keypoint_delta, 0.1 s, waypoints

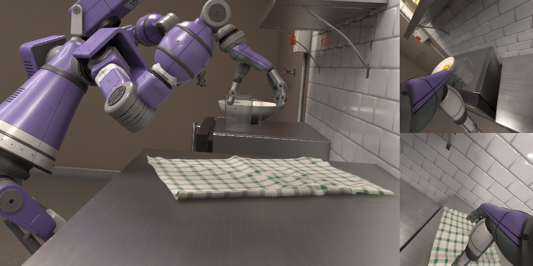R 138 82 1100, 2 100 -2, 100 -2 -9, 96, tips 15 -12 123, 21 104 125, 4 106 126, -13 107 122. L -28 71 1691, 0 100 0, -75 0 -66, 96, tips 15 12 123, 21 -106 124, 4 -106 125, -13 -107 122. Camera 1144, 1 15 99, 100 -6 0

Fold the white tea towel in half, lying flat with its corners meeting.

R467485556499498502499500503t500499500i500501500m500500500r500500500 L500500500
